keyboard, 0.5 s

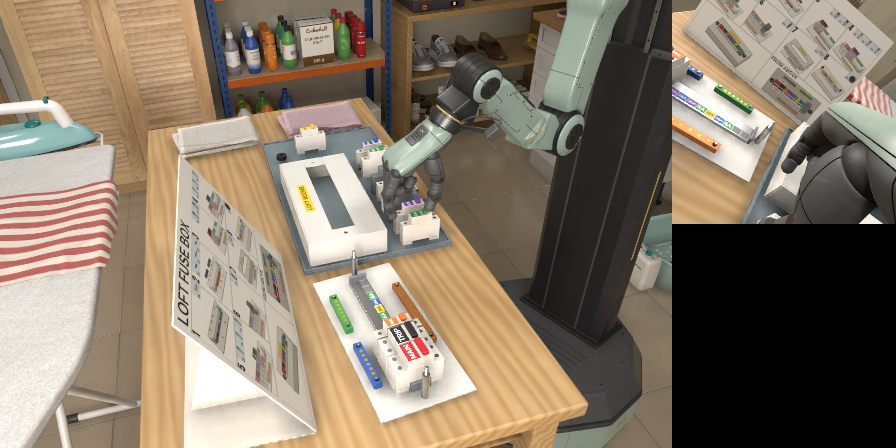R 111 617 893, 0 100 -1, -96 0 -27, 35, tips 20 19 148, 20 93 150, 8 53 89, -13 48 79. Base. Camera 735, -3 59 81, 100 5 0

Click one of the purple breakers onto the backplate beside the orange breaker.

> d14 f6 w72 e1 x1
